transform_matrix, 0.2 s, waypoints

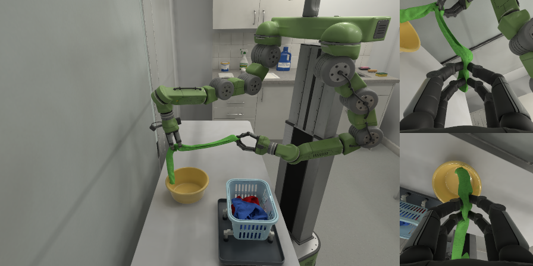R 623 -130 261, -15 7 -99, -10 -99 -5, 0, tips 16 -6 146, 18 9 147, -18 6 148, -18 -9 147. L 312 -52 264, 59 -81 7, -40 -21 89, 1, tips 17 7 147, 18 -10 147, -18 -7 148, -18 8 148. Base. Camera 904 804 821, -36 -82 -45, -91 41 -2
right matrix: 0.985 -0.096 -0.146 0.623 -0.087 -0.994 0.065 -0.130 -0.151 -0.052 -0.987 0.261; gripper: 0.000; thumb: 0.016 -0.006 0.146; index: 0.018 0.009 0.147; middle: -0.018 0.006 0.148; ring: -0.018 -0.009 0.147
left matrix: 0.705 -0.398 0.586 0.312 0.550 -0.214 -0.807 -0.052 0.447 0.892 0.068 0.264; gripper: 0.001; thumb: 0.017 0.007 0.147; index: 0.018 -0.010 0.147; middle: -0.018 -0.007 0.148; ring: -0.018 0.008 0.148
base: 0.000 0.000 0.000

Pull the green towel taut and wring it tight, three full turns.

right matrix: 0.948 0.079 -0.310 0.599 0.022 -0.982 -0.185 -0.106 -0.319 0.169 -0.933 0.253; thumb: 0.018 0.031 0.118; index: 0.018 -0.043 0.101; middle: -0.018 -0.045 0.100; ring: -0.018 0.042 0.102
left matrix: 0.813 -0.031 0.582 0.289 0.579 0.161 -0.800 -0.066 -0.069 0.986 0.149 0.329; gripper: 0.000; thumb: 0.019 -0.033 0.117; index: 0.018 0.042 0.102; middle: -0.018 0.043 0.100; ring: -0.018 -0.043 0.100
